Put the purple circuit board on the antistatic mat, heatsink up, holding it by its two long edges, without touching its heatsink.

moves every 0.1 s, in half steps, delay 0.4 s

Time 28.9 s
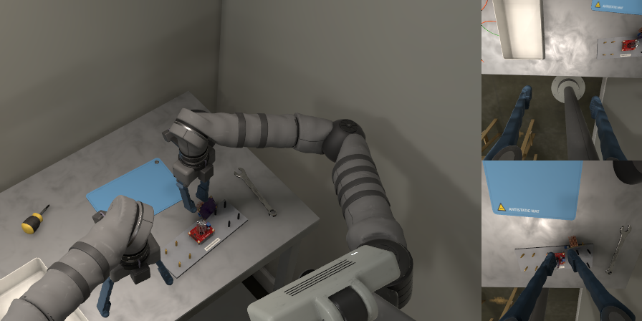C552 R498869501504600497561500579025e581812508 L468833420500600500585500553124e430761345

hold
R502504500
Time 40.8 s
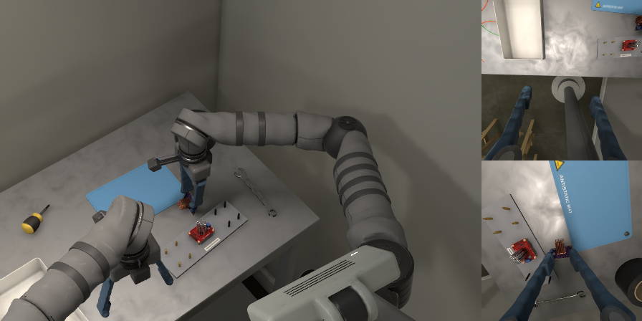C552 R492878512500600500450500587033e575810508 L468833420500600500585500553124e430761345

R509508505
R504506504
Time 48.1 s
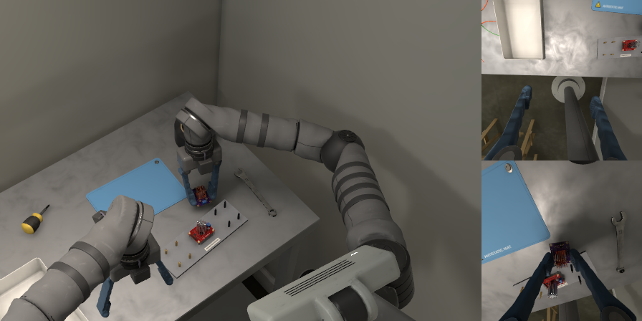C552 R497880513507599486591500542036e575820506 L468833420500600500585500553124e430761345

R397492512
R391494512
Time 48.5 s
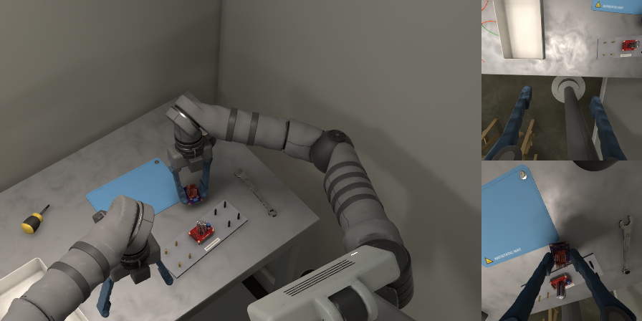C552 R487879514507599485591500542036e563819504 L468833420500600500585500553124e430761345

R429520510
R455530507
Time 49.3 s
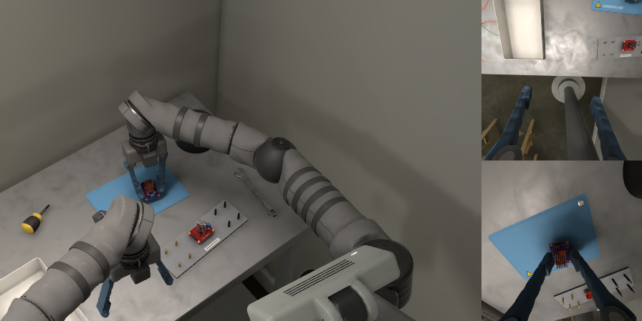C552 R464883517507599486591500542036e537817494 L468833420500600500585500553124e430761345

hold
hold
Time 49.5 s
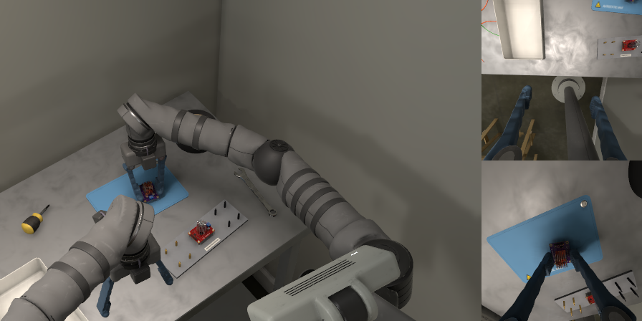C552 R464885517507599486591500542036e537818494 L468833420500600500585500553124e430761345

hold
R500500500500500500521
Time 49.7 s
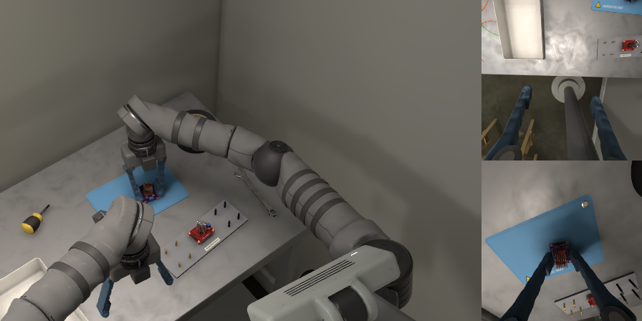C552 R464886517507599486591500542036e537818494 L468833420500600500585500553124e430761345

hold
hold
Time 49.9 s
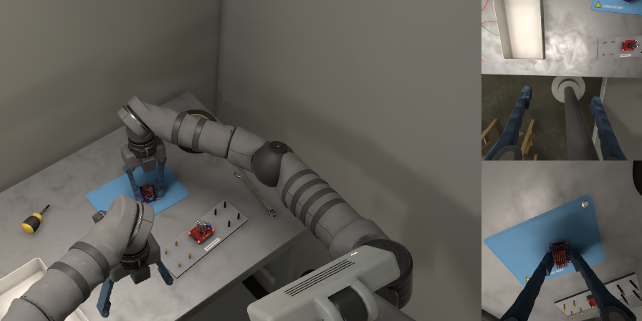C552 R464886517507599486591500542036e537818494 L468833420500600500585500553124e430761345

hold
hold
hold
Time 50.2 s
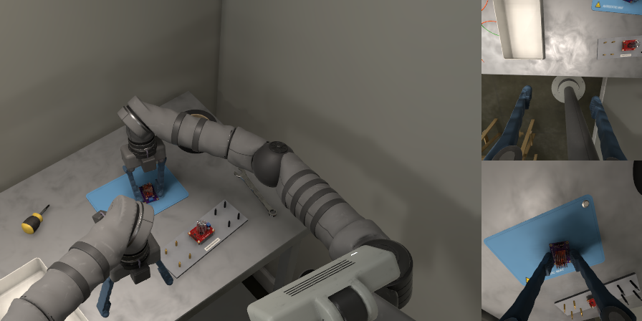C552 R464886517507599486591500542038e537818494 L468833420500600500585500553124e430761345

R502500502
R502490502
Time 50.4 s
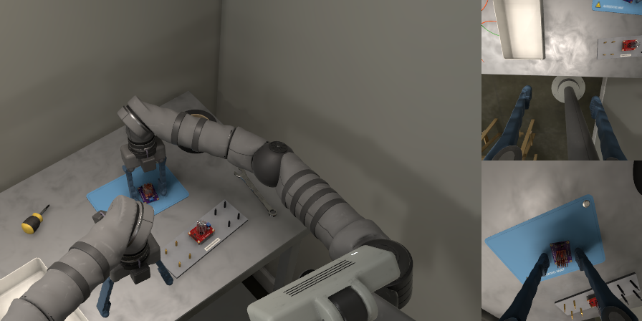C552 R464886517507599486591500542057e536818494 L468833420500600500585500553124e430761345

R502474502
R500446500
R498422498
R498400498
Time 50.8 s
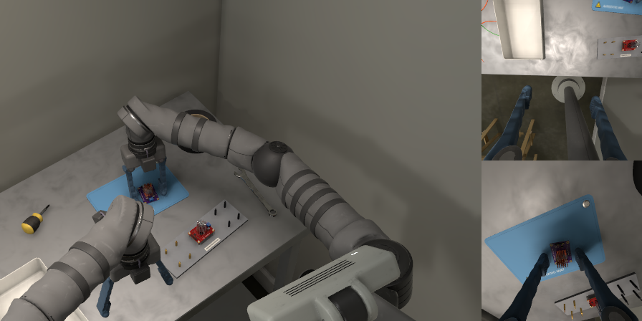C552 R464886517507599486591500542057e537818494 L468833420500600500585500553124e430761345

R500388498
R500392500e499444506
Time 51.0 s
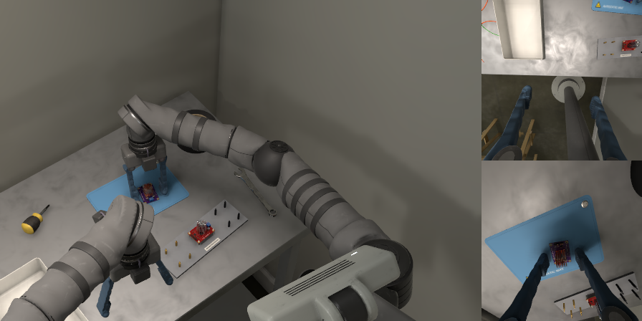C552 R464883517507599486591500542057e537816495 L468833420500600500585500553124e430761345

R502408500
R500440500
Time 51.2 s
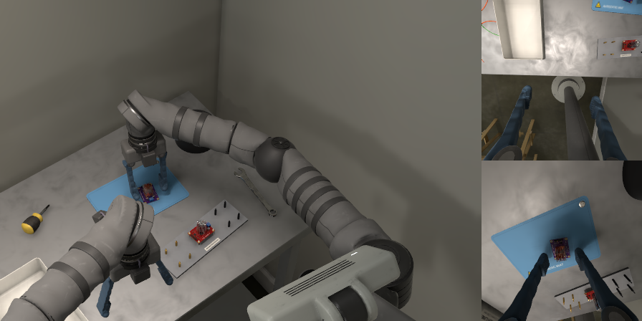C552 R464878517507599486591500542057e538812496 L468833420500600500585500553124e430761345

R500468500
hold
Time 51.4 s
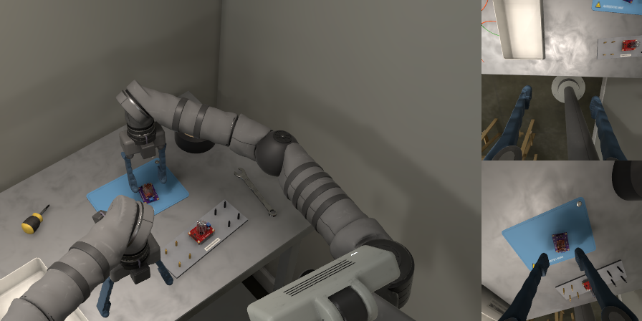C552 R464869517506599486591500542057e538807496 L468833420500600500585500553124e430761345

hold
hold
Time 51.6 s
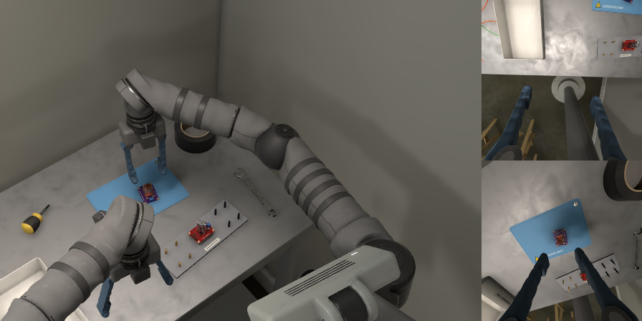C552 R464861517506599486591500542057e538804497 L468833420500600500585500553124e430761345

hold
hold
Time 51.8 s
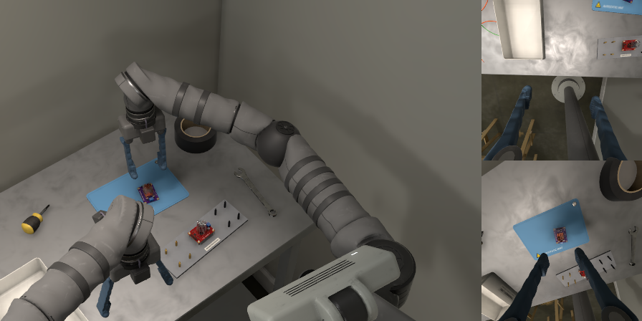C552 R464859517507599486591500542057e537803496 L468833420500600500585500553124e430761345

hold
hold
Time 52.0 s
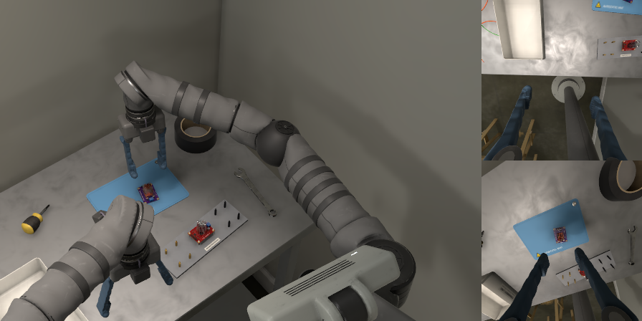C552 R464859517507599486591500542057e537803496 L468833420500600500585500553124e430761345

hold
hold
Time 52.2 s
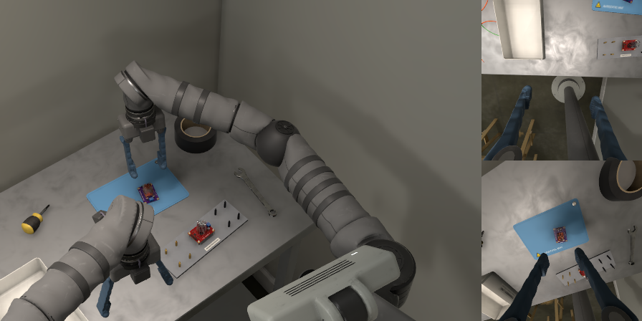C552 R464859517507599486591500542057e537803496 L468833420500600500585500553124e430761345

hold
hold
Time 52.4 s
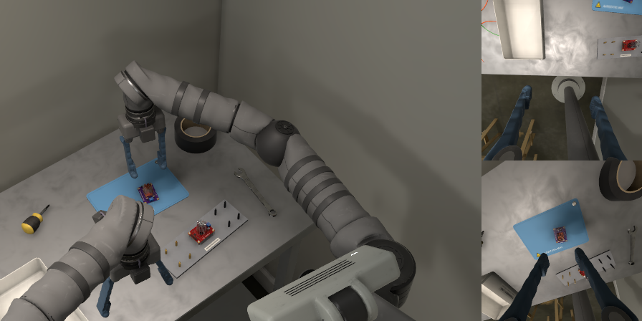C552 R464859517507599486591500542057e537803496 L468833420500600500585500553124e430761345

hold
hold
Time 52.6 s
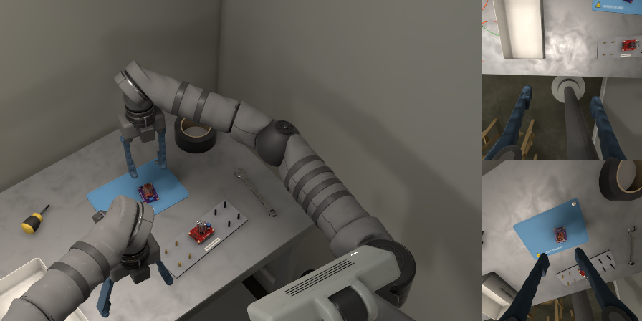C552 R464859517507599486591500542057e537803496 L468833420500600500585500553124e430761345

done
